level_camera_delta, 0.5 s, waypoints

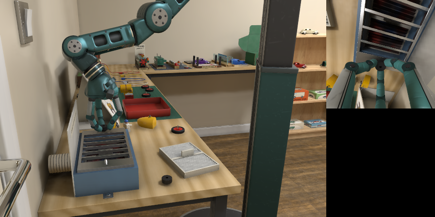R -184 314 815, 0 100 -1, -100 0 5, 19, tips 0 -18 152, 16 9 151, -16 9 152. Base. Camera 401, 0 30 95, 100 0 0

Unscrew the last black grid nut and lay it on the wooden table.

R500500499500373500486t500512494i487492492m516491491 B500500501
